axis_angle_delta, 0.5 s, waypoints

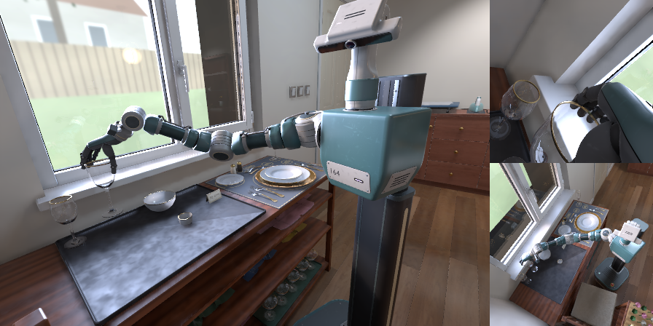R 722 -512 1014, 23 -12 -97, 87 -42 26, 82, tips 16 -1 125, 21 97 125, 4 93 126, -13 91 122, -28 92 108. Base. Camera 594 408 1245, -41 -86 -31, -89 45 -7

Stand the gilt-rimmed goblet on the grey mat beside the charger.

position: -10.6 -1.9 9.6; rotation: 0.00 -0.01 -1.00 11.0; gripper: 6.7; thumb: -0.2 1.4 0.1; index: 0.0 -0.8 0.1; middle: 0.0 -0.4 0.0; ring: 0.0 -0.1 0.0
base: 0.0 0.0 0.0
